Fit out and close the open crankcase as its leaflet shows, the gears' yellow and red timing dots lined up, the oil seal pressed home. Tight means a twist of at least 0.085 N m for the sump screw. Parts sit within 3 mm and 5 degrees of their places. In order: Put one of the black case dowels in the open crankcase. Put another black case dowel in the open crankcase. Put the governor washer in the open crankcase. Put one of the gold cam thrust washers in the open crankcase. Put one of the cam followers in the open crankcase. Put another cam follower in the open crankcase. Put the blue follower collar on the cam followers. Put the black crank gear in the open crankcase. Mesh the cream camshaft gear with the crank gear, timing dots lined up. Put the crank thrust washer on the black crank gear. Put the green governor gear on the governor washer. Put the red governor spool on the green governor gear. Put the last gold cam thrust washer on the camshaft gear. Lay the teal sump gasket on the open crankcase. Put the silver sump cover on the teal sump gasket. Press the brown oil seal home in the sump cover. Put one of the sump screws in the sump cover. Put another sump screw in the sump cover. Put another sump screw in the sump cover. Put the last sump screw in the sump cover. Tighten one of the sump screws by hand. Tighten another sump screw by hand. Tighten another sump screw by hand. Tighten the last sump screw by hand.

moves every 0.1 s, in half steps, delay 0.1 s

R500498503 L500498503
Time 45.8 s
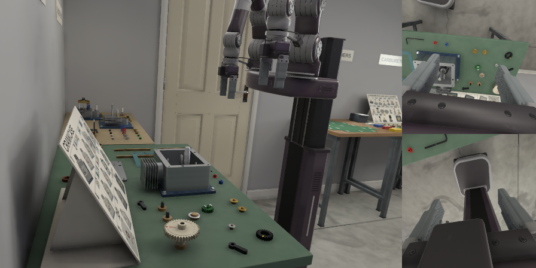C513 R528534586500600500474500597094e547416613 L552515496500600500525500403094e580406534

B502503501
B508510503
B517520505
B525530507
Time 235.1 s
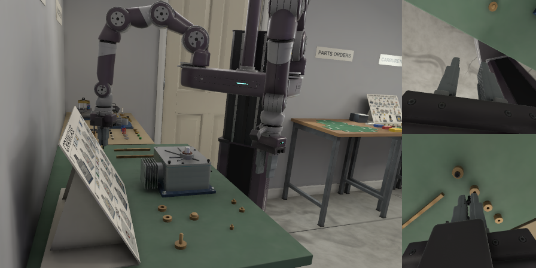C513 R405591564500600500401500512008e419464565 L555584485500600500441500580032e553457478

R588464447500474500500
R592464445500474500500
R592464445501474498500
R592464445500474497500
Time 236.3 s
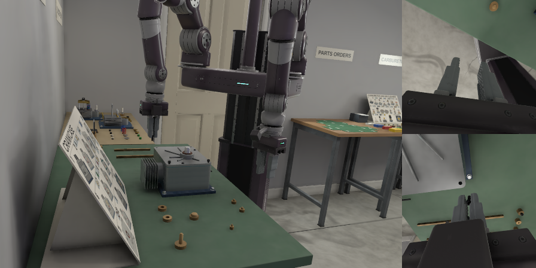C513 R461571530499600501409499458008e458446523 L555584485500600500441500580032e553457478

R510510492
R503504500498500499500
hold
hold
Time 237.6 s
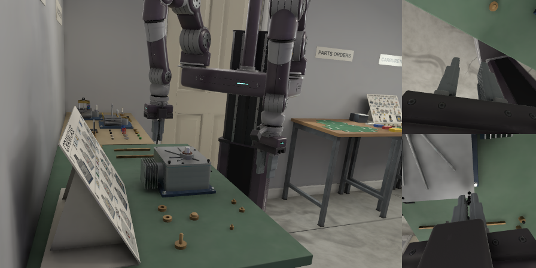C513 R463574528500600500410500456008e458448521 L555584485500600500441500580032e553457478

R502520504
R500516503
R500510500e488514482 Le502500501
R502502501
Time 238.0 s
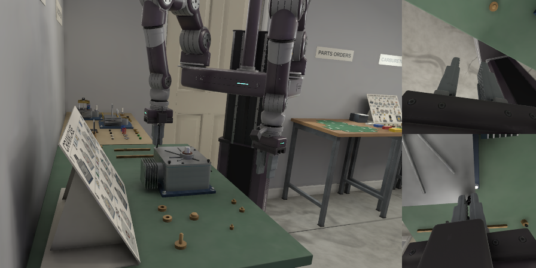C513 R463578528500600500410500456008e457452519 L555584485500600500441500580032e553457478

hold
hold
R500502503
R500506503
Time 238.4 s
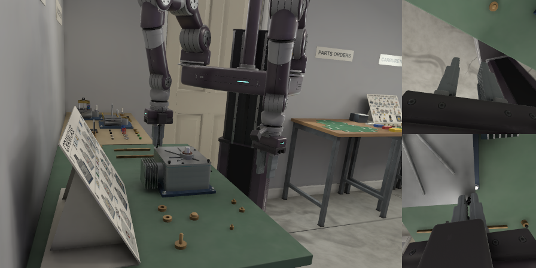C513 R463578528500600500410500456008e457453518 L555584485500600500441500580032e553457478

R499510502
R500510500
hold
hold
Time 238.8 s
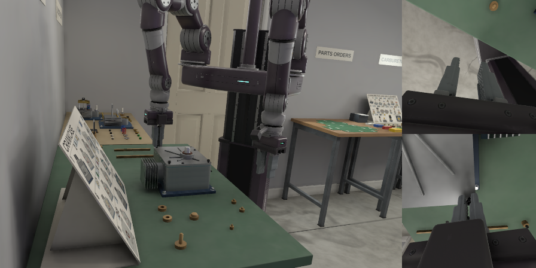C513 R463579528500600500410500456009e456453518 L555584485500600500441500580032e553457478

R500506500
R501502498
R503502500
R503502502
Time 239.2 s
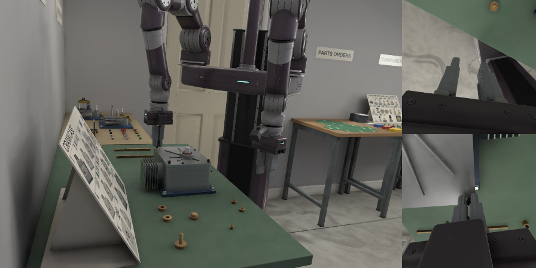C513 R463579528500600501410500457008e457453518 L555584485500600500441500580032e553457478

R502502504
R501502506
R498502506
R498502503
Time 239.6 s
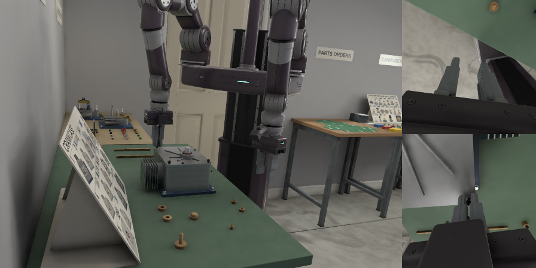C513 R463579528500600500410500456008e457453518 L555584485500600500441500580032e553457478

R497502500
R498502499
hold
R502504501
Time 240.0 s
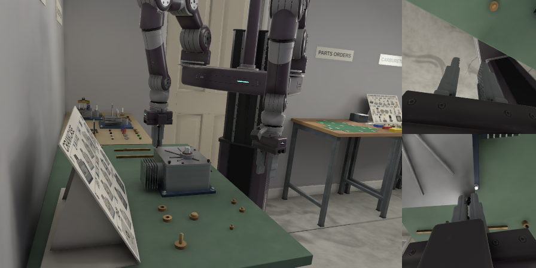C513 R463579529500600501410501456008e456453518 L555584485500600500441500580032e553457478

R502508501
R502510501
hold
hold
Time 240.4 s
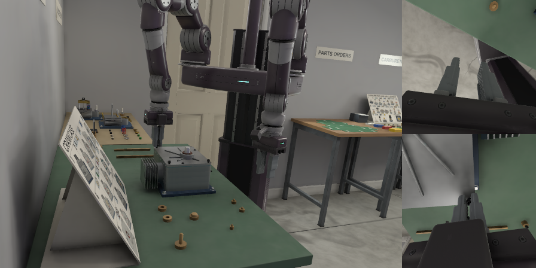C513 R463579528500600500410500456009e457454518 L555584485500600500441500580032e553457478

hold
R499504504
R499502504500500500512
R499500504
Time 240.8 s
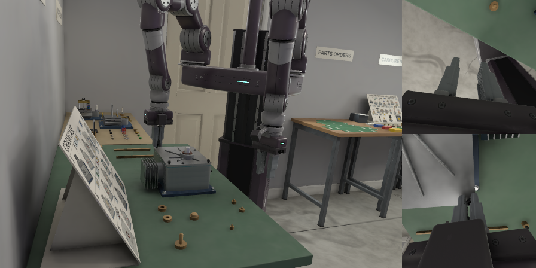C513 R463579528500600500410500456008e456454518 L555584485500600500440500580032e553457478

hold
hold
R502496501
R498486503500498500500
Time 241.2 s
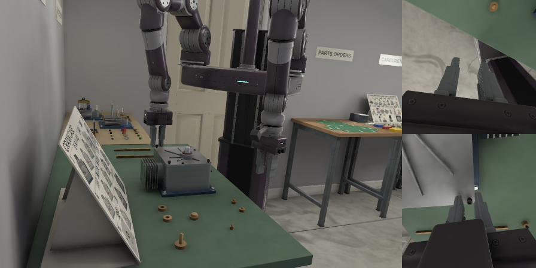C513 R463579529500600500410500456020e456454518 L555584485500600500441500580032e553457478

R488476506500494500508
R468480517500486500500
R447492526500480500500
R429508535500472500500
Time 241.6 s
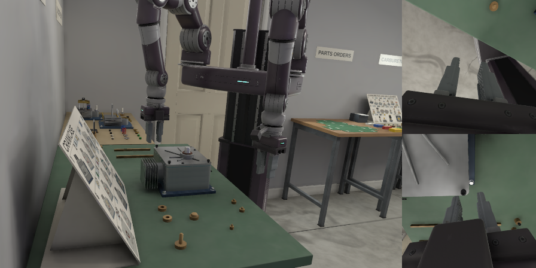C513 R458575531500600500413500450028e453450521 L555584485500600500441500580032e553457478

R414520542500464500500
R409528546500462500500
R409530546499462502500
R410532544499462502500
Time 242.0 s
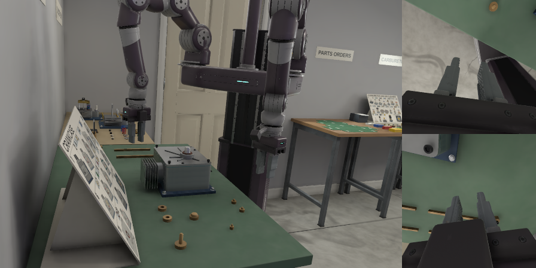C513 R436581541501600499432500427028e433454539 L555584485500600500440500580032e553457478

R407534545500462503500
R407534545500460503500
R408532543502462501500
R419528538500466500500
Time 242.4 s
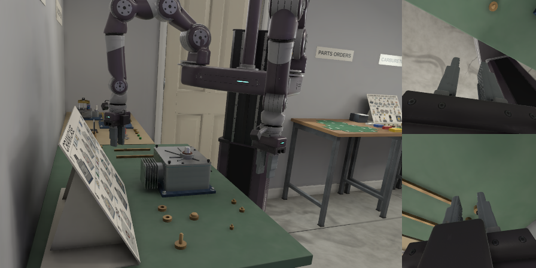C513 R419587549501600500452500412028e424460550 L555584485500600500440500580032e553457478

R431526532499472502500e480534539
R451524521499480502500
R474520513499488502500
R488510506
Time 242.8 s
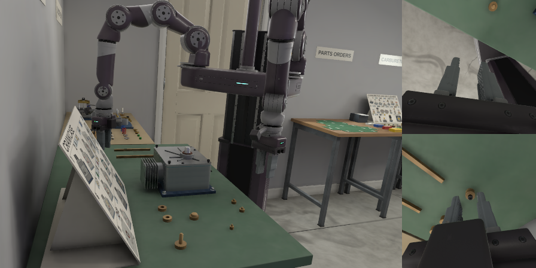C513 R405594555501600500470500405028e419468559 L555584485500600500441500580032e553457478

hold
hold
hold
hold
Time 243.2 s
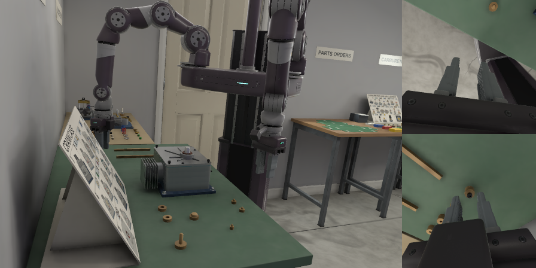C513 R404594555500600500470500404028e418469559 L555584485500600500441500580032e553457478

hold
R503498500
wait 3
R502510501500500500489
R500522500
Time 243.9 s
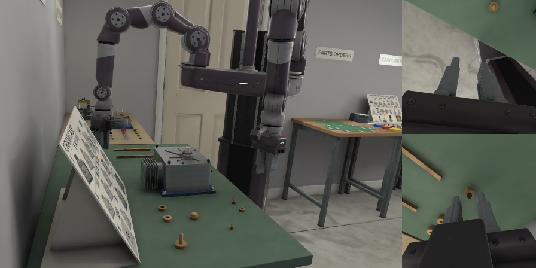C513 R404595555500600500470500404028e418469559 L555584485500600500441500580032e553457478

R500522500
R502516501
R503512502
R502510501
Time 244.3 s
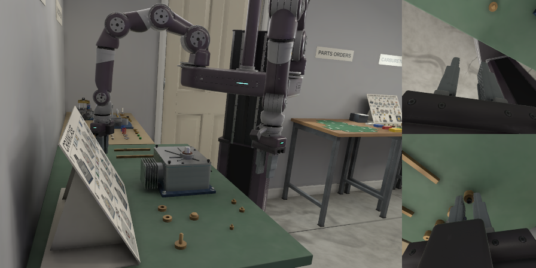C513 R404600555500600500470500404017e418475559 L555584485500600500441500580032e553457478

hold
hold
hold
R502498501500500500483
hold
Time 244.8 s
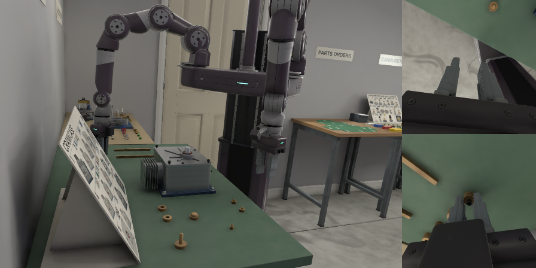C513 R404601555500600500470500404017e418475559 L555584485500600500441500580032e553457478

hold
hold
R503488500
R503468500
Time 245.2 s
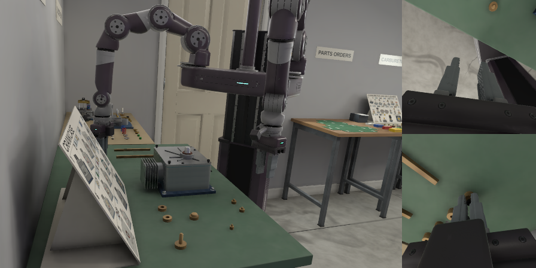C513 R404601555500600500470500404009e418475559 L555584485500600500441500580032e553457478

R502442501
R502416501
R503402502
R502400501
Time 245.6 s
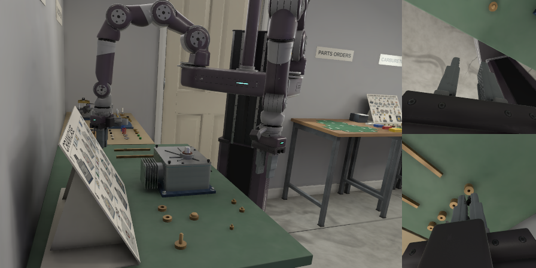C513 R404589555500600500470500405009e419464559 L555584485500600500441500580032e553457478

R502412501
R503434500
R503460500
hold
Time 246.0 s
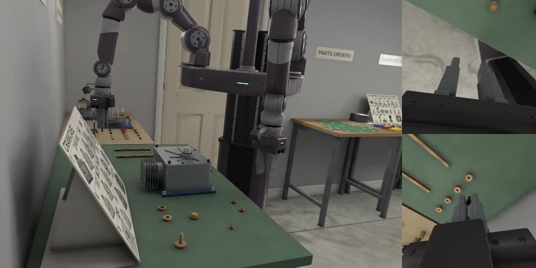C513 R404571555500600500470500404009e424447560 L555584485500600500441500580032e553457478

hold
hold
hold
B499500499
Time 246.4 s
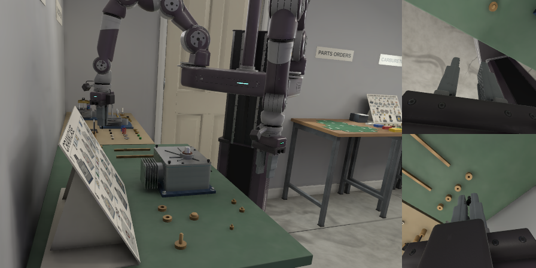C513 R404569555501600500470500404009e425446560 L555584485500600500441500580032e553457478

B494502492
B484506478
B472511462
B461515448
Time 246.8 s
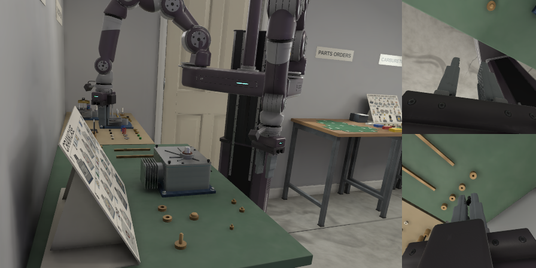C513 R406570560501600500468501405009e428446566 L554584486501600501443500582032e553457480

B454519439
B449521432
B448521430
B450521431
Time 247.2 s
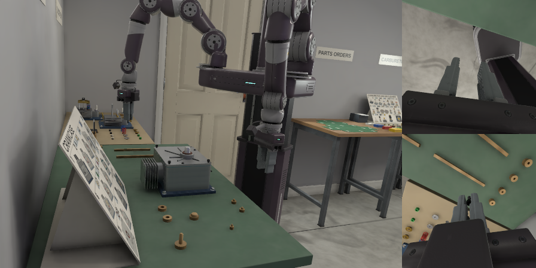C513 R428569603500600500449500414009e453446607 L559584499500600500461500592032e555457494

B454520436
R500498497502500501500 B461516446
B469512459
B480507474
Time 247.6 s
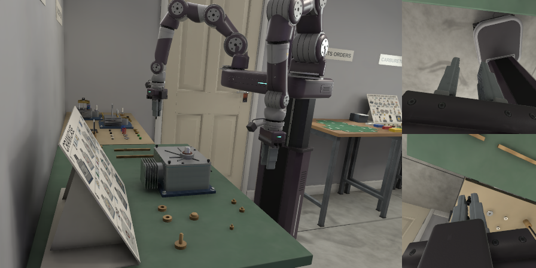C513 R451569631500600500436500423009e472446627 L563584508500600500477500597032e558457502

B492503489
hold
hold
hold
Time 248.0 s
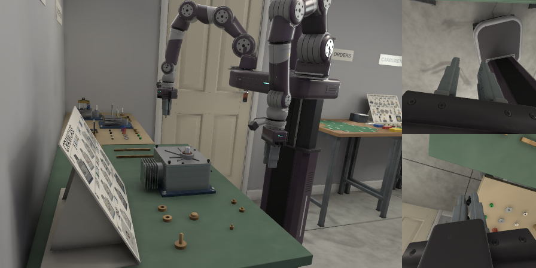C513 R459569638500600500432500427009e479446634 L564584510500600500481500598032e559457504

hold
hold
hold
hold
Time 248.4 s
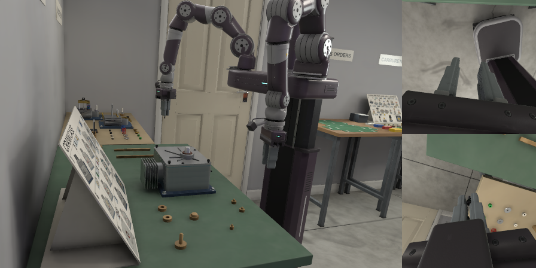C513 R458569638500600500432500427009e479446634 L564584510500600500481500598032e559457504

hold
hold
R507490490500496500500 L490490498500500500492
R512484476500492500500 L473480493
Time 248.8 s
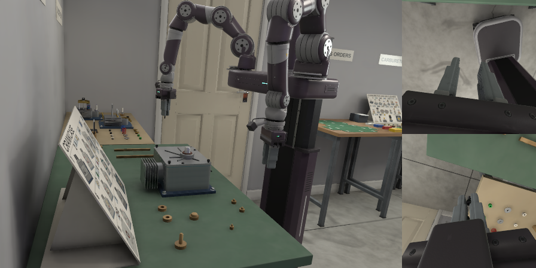C513 R458569638500600500432500426009e479445633 L563584510500600500481500598032e558456505

R521488453500482500500 L447478485
R527496431500472500500 L418482477
R533502411498466499500e502496470 L400484471e453486508
R535502402497464500500 L396484471
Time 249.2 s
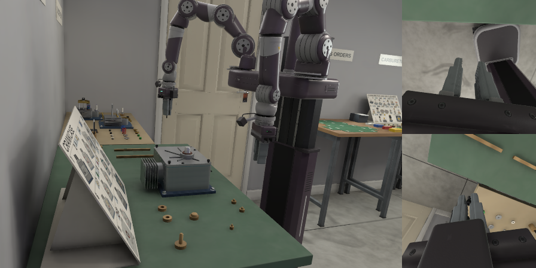C513 R462567629500600501442501418009e480443626 L552580507500600500481500598024e554453508

R538502397500462500500 L396482471
R540500398500460500500 L398482472
R541500400500462500500 L398480475
R539502400500462500500 L398482475500500503500
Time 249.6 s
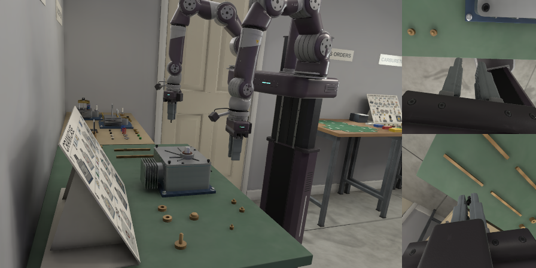C513 R469568607500600500468500405009e482442609 L529577500501600500481500598024e545452509

R537502399500460500500 L396482473
R538502397500460500500 L395484472
R540504398500462500500 L395488472
R541504400498462499500 L395492472
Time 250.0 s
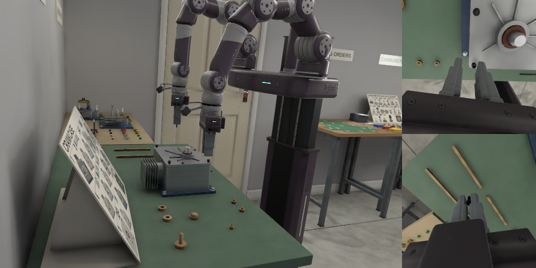C513 R477569585500600501496501400009e488443590 L506574494501600500481500598024e538456510

R541502400497460500500 L401496474
R539502400497460500500e525504461 L413500478e456548489
R537502399498462499500 L438508483
R537502399500464500500 L467514491
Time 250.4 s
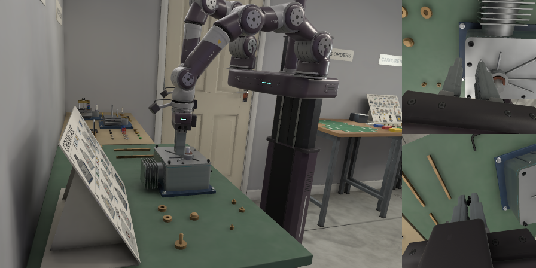C513 R487570560500600500529500404009e500445571 L482573488501600501481500598024e528469508

R535502409500466500500 L486510495
R529504428498472499500
R520510451498480499500
R510516473497490500500
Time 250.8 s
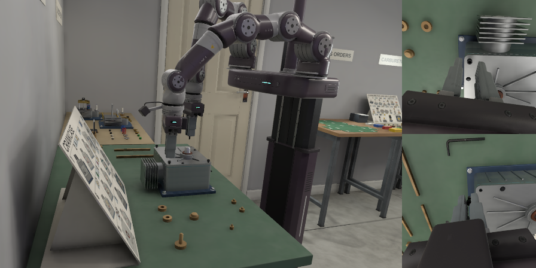C513 R494571542500600501550501413009e507449562 L479575487500600500481500598024e527472508

R502512490497496500500
hold
hold
hold
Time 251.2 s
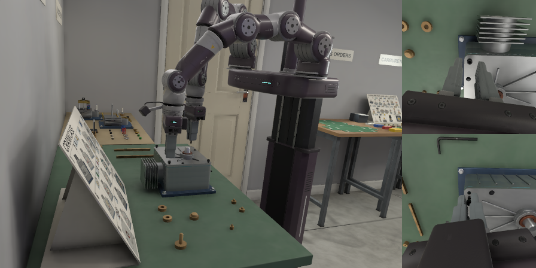C513 R494573540500600500553500415009e508450561 L479575487500600500481500598024e527472508

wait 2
L500498503
R500500503
L500498503
hold
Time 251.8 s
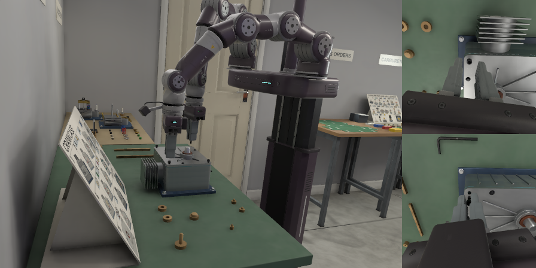C513 R494573540500600500553500415009e508451561 L479575487500600500481500598024e527472508

hold
R505506503 L503508502500500500496
R506516502 L502520504
R504520501 L500522503
R502516501 L502518501
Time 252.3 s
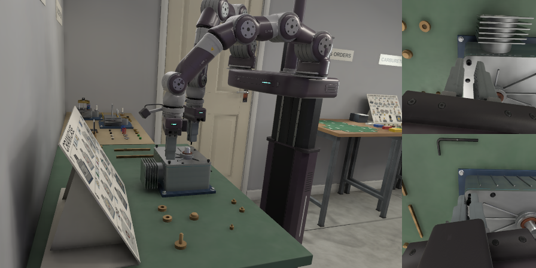C513 R495575540500600500553500415009e507452560 L479578487500600500481500598020e527474508

R502508504 L502514501
R502502504500500500500 L502508501
R502498501 L502502501
hold
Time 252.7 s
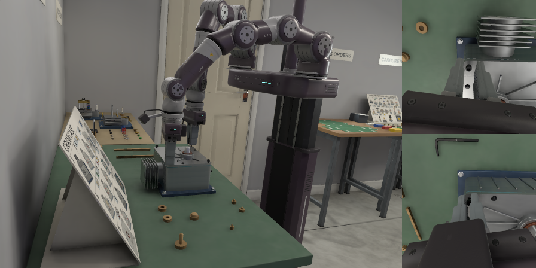C513 R495577540500600500553500415009e507454560 L479581487500600500481500598020e527477508

hold
hold
R502502501
R502508501
R502510501
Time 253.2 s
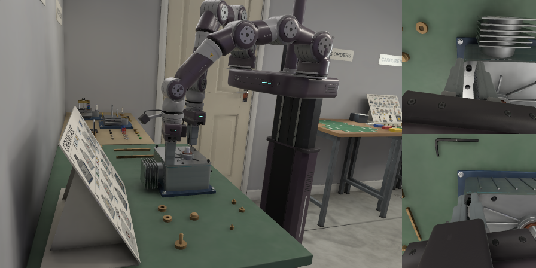C513 R495578540500600500553500415009e507455560 L479581487500600500481500598020e527477508

R502508501
R502508501
hold
hold
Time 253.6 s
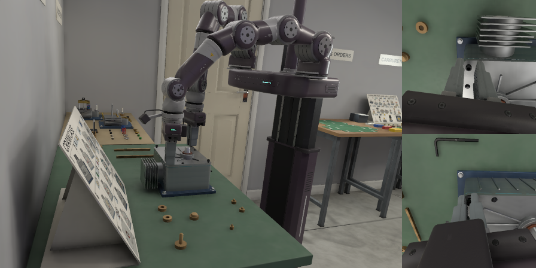C513 R495578540500600500553500415009e507456559 L479581487500600500481500598020e527477508

R502504504
R504500505
hold
R501500506
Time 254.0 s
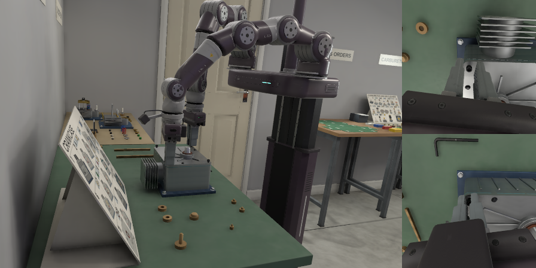C513 R495578540500600500553500415009e507455559 L479581487500600500481500598020e527478508

R499500504
R499500502
R500500500
R501500498
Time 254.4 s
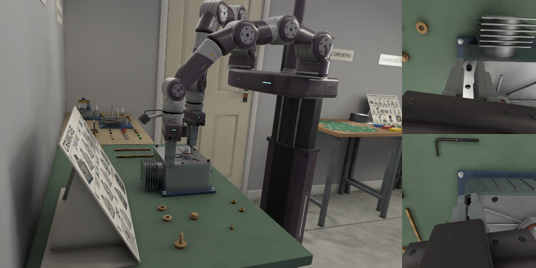C513 R494578540500600500553500415009e507455559 L479581487500600500481500598020e527477508

R504500498
R506500499
R503500502
R502502504
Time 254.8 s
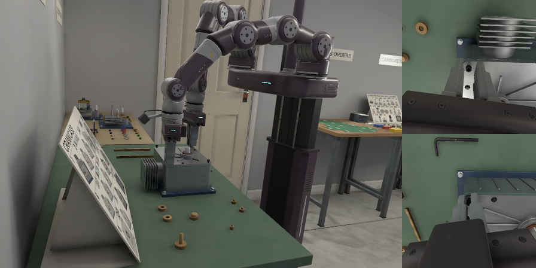C513 R495579540500600500553500415009e507455559 L479581487500600500481500598020e527477508

R502504504
R502504501
hold
hold
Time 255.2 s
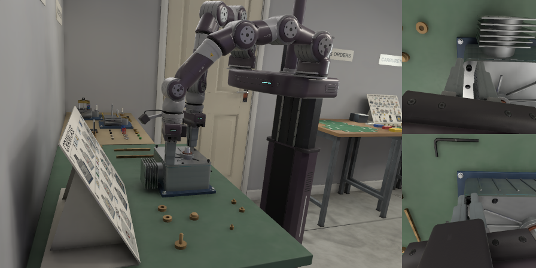C513 R495579540500600500553500415009e507456559 L479581487500600500481500598020e527477508

L502498501500500500480
hold
hold
hold
R502500501500524500500 L500498503500526500500
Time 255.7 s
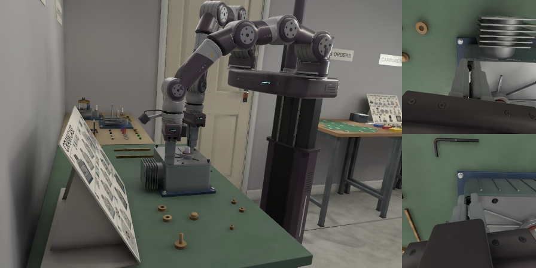C513 R495579540500600500553500415009e507456559 L479581487500600500481500598009e527477508

R502500501500566500500 L500498503499570502500
R502500501500596500500 L500498503499600502500
R500500503500606500500 L500500503500608500500
R499500502502608501500 L502500504500610500500
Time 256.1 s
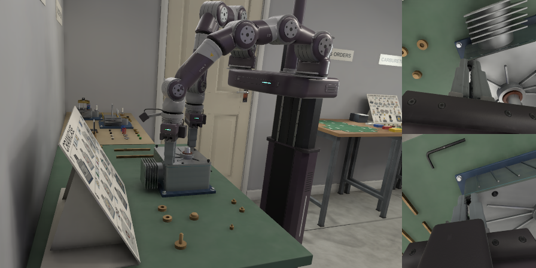C513 R495579540500600500514500401009e507456559 L479581487500600500525500597009e527477508

R500500503502606501500 L503500502500610500500
R500500503503606500500 L503500502500610500500
R502500504500606500500 L503500502500610500500
R501500506500606500500 L502500504498610499500
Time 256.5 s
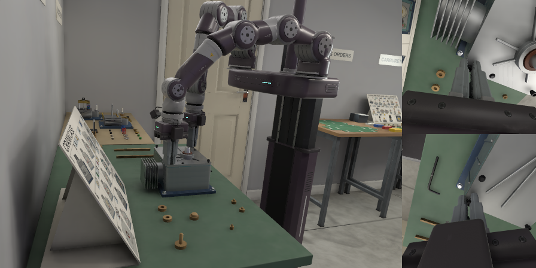C513 R494579540500600500438500421009e507456559 L479581487500600500589500547009e527477508

R501500506501606498500 L502500504498610499500
R501500506503606500500 L502500504500610500500
R504500505502606501500 L502500504500610500500
R504500505500606500500 L503500502500610500500
